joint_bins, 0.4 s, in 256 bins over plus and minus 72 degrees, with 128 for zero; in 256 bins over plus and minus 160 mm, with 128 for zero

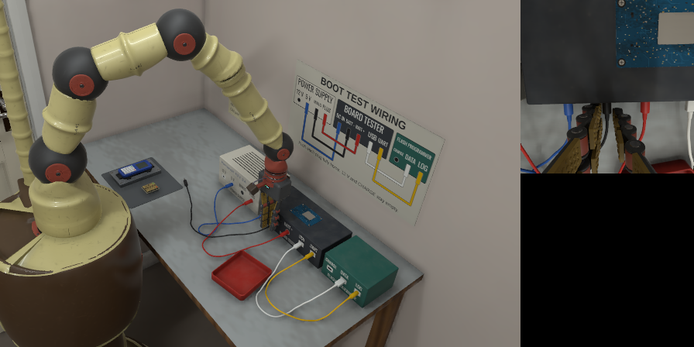R joints 10 20 39 87 0 33 -22, 582 -99 55, 1 0 -100, 21 -98 0, 14. Torso joints 238. Base. Camera -39 -1039 1065, 42 69 -59, 88 -47 8

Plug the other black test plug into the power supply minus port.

128 128 128 128 128 128 128 49 128 128 128 128
